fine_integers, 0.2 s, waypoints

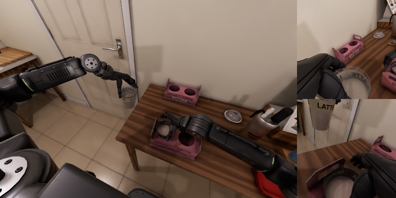R 424 71 108, -20 37 -91, 88 48 0, 81, tips 13 -23 96, 18 101 97, 3 102 98, -11 102 95, -24 98 78. L 476 278 231, -16 -40 -90, -93 37 0, 81, tips 12 12 103, 17 -88 105, 3 -83 106, -11 -80 103, -23 -82 89. Base. Head 22 45. Camera 129 32 598, 65 26 -71, 38 -93 0
42350,7077,10792,-14057,-23652,-3081,8060,1280,-2278,9619,1758,10102,9651,315,10177,9822,-1103,10177,9457,-2358,9805,7783,47591,27773,23125,15463,-22765,3522,8060,1200,1169,10275,1722,-8761,10468,306,-8298,10609,-1073,-8047,10265,-2291,-8154,8896,0,0,0,3877,7918

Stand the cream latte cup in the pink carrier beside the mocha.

42348,6771,13593,-14038,-23620,-3106,8060,1208,-2347,9595,1757,10167,9599,323,10113,9865,-1096,10190,9449,-2330,9834,7788,47108,23789,23232,15461,-22777,3523,6880,1269,-895,10655,1640,-7841,10781,385,-7547,10639,-1002,-7844,10288,-2287,-8152,8898,1,2,0,3877,7918
